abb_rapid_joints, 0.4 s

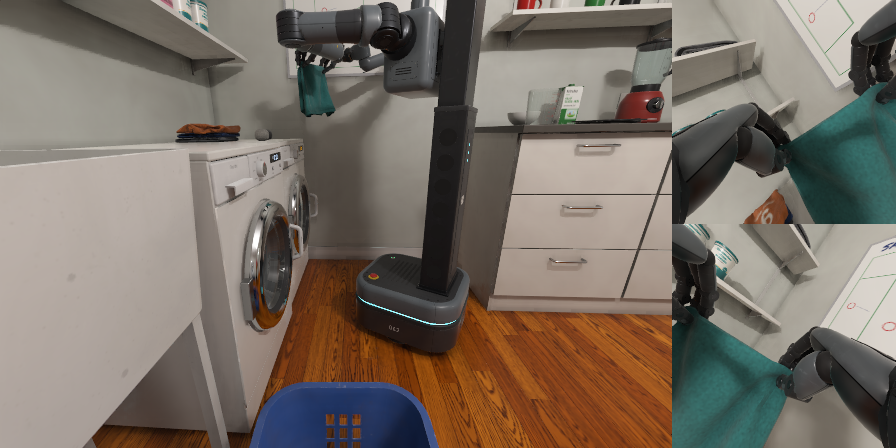R joints 112 96 -115 136 8 -45 111, 597 -168 1191, 66 14 -74, 75 3 66, 2, tips 15 42 121, 25 59 125, 6 62 126, -13 53 122. L joints 75 54 -66 126 11 -79 91, 596 -6 1194, 66 -14 -74, -74 5 -67, 0, tips 17 -44 121, 25 -60 125, 6 -59 125, -13 -52 121. Torso joints 642. Base. Camera -339 1172 884, 52 -80 -31, -84 -54 -2
T_ROB_R: MoveAbsJ [112.3,96.1,-114.7,135.8,7.9,-45.2,110.6], vmax, fine, tool0;
T_ROB_R: g_MoveTo 2.2;
T_ROB_R: Set_thumb [15.5,41.6,121.5];
T_ROB_R: Set_index [24.6,58.9,124.9];
T_ROB_R: Set_middle [5.6,61.5,125.6];
T_ROB_R: Set_ring [-13.1,53.1,121.6];
T_ROB_L: MoveAbsJ [75.1,54.4,-66.1,126.3,11.0,-78.9,90.5], vmax, fine, tool0;
T_ROB_L: g_MoveTo 0.0;
T_ROB_L: Set_thumb [16.8,-43.6,121.0];
T_ROB_L: Set_index [24.6,-59.6,125.2];
T_ROB_L: Set_middle [5.6,-59.4,125.4];
T_ROB_L: Set_ring [-13.0,-51.5,120.8];
Set_torso [641.7];
Set_base [0.0,0.0,0.0];

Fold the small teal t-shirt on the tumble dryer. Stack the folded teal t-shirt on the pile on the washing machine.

T_ROB_R: MoveAbsJ [112.2,96.0,-114.7,136.0,7.5,-45.7,110.7], vmax, fine, tool0;
T_ROB_R: g_MoveTo 0.0;
T_ROB_R: Set_thumb [21.3,70.5,105.7];
T_ROB_R: Set_index [22.7,37.1,115.0];
T_ROB_R: Set_middle [5.6,47.7,119.1];
T_ROB_R: Set_ring [-13.3,52.8,121.1];
T_ROB_L: MoveAbsJ [74.9,54.8,-65.9,126.7,11.0,-78.8,90.6], vmax, fine, tool0;
T_ROB_L: Set_thumb [21.6,-71.1,106.1];
T_ROB_L: Set_index [22.6,-36.7,114.9];
T_ROB_L: Set_middle [5.6,-46.8,119.2];
T_ROB_L: Set_ring [-13.1,-51.4,120.8];
Set_base [114.0,14.2,14.7];
